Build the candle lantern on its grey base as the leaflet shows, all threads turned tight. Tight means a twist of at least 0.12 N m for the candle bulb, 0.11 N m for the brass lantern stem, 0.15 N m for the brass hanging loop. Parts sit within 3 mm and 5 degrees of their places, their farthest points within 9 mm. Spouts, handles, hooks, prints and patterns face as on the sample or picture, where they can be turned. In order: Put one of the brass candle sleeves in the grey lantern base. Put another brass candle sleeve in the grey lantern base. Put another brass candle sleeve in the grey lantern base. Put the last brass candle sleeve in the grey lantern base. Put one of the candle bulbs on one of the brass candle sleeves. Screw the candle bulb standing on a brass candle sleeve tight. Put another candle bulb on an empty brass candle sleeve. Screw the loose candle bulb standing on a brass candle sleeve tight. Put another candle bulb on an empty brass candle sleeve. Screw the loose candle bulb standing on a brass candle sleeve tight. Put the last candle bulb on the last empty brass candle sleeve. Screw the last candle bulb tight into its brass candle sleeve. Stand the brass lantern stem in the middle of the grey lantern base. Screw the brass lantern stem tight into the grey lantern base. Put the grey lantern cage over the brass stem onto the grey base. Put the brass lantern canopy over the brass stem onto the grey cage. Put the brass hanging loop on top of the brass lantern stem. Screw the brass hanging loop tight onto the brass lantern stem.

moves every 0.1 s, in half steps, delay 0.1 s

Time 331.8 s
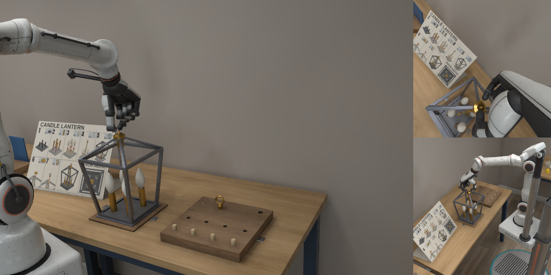C518 R417600581497599485517515597021t524537654i524595656m509564589r486560580l469559573e371515466

R500460498m500497511r500498508l501498504
R500472498m500499510r500499506l501498508
R502486498m500500508r500500505l501498506
Rr500500503l500500504
Rm500500503r500500503l500500502
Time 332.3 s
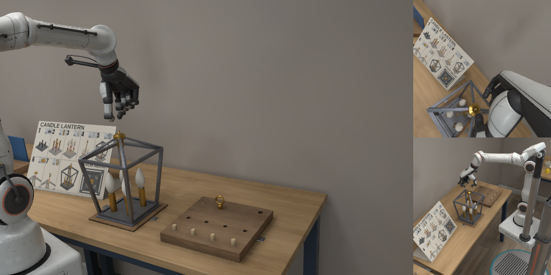C518 R417592581498599485517515597030t523531656i523602658m509562602r486557588l469556581e371515465

Rr500500503l501500502
Ri499501501
Rt500497505i499506507m500500506
Rt500485516i501520518m499502529r500500501
Rt500468520i507535519m498531559r500500501
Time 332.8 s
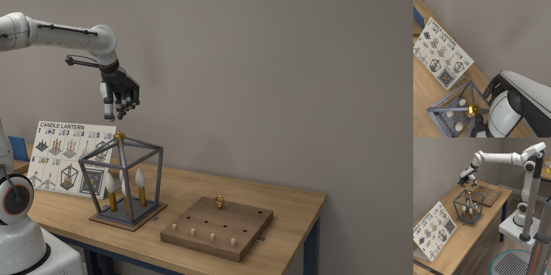C518 R417592581497599485517516597031t523530657i522604660m509561606r486557592l470556584e371515466

Rt501462513i507533511m500576563r500500502l500499501
R500498498t500470503i508520502m501574540
Rt498484498i505508499m502553512
Ri504505499m501523500
hold
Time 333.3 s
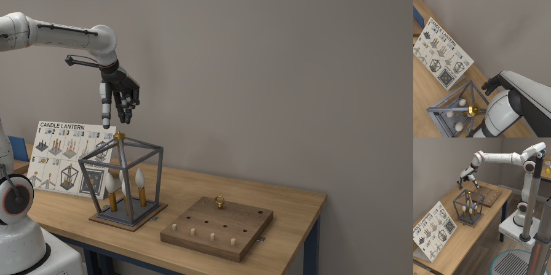C518 R417592581497599485517516597134t523486676i532645678m508638678r486557594l470555585e371515466

hold
R522506494502502500500t500508502i500498501m500497500
R546514489504504498500t500514502i500493501m500491500
R570512483508508498500t500517501i500488500m500488500
R588504479510510496500t500512500i500489500m500488500
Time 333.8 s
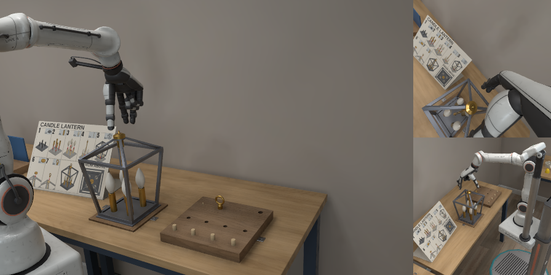C518 R422593580498599486519514597131t521492677i533644678m509644678r486557594l470555585e371515466

R600500476512512494500t500510499i500491499m500488500
R602502478512512494500t500511500i500489500m500488500
R604512476510512494500t500515500i500489500m500488500
R602524476510512494500t500513500i500488500m500488500
R598536479510512494500t500510500i500488500m500488500
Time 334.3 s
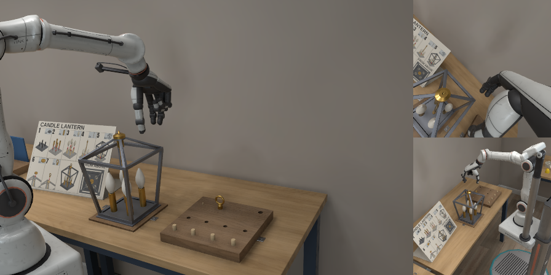C518 R451596575501600497530503595087t521515677i533623678m509623678r486557594l470555585e376515470

R592546479510510494500t500509500i500488500m500488500
R588558479510510494500t500508500i500488500m500488500
R580566481510510496500t500508500i500488500m500488500
R576572483510510496500t500508500i500488500m500488500
R572574483508508496500t500509500i500488500m500488500
